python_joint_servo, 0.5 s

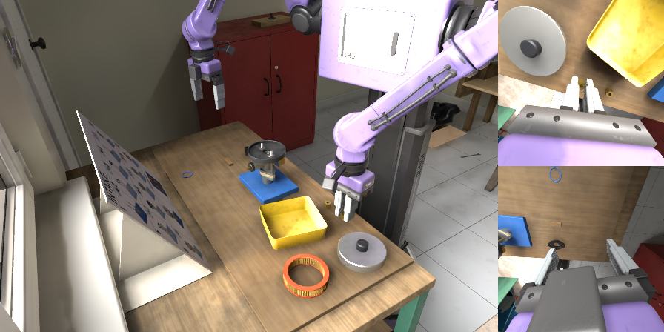R joints 161 10 -15 121 4 -44 0, 416 -354 193, 0 0 -100, 0 -100 0, 94. L joints 119 25 34 112 93 50 48, 436 149 52, 0 0 -100, -9 -100 0, 14. Torso joints 762. Base. Camera 1010 465 606, -56 -62 -55, -71 70 -6
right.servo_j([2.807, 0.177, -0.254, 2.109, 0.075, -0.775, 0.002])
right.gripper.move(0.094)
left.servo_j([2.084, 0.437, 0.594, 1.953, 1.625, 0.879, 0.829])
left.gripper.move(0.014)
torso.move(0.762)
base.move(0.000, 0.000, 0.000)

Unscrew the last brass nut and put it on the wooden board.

right.servo_j([2.805, 0.178, -0.254, 2.107, 0.075, -0.776, 0.002])
left.servo_j([2.036, 0.416, 0.583, 1.927, 1.592, 0.841, 0.863])
left.gripper.move(0.000)
